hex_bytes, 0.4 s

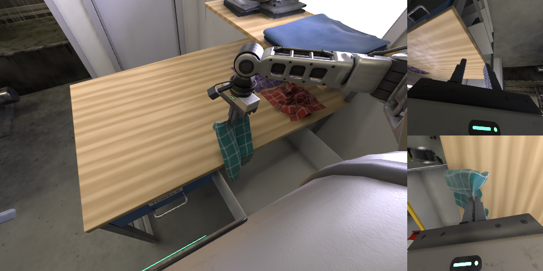R 95 432 370, -5 100 -4, -56 0 83, 3. L -425 378 72, 7 82 57, -99 0 13, 40. Base. Head -26 54. Camera 1345, 0 81 58, 100 0 0

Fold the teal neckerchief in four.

7F39BC96D8037A97E5FFF800800800800800800A35800800800800800
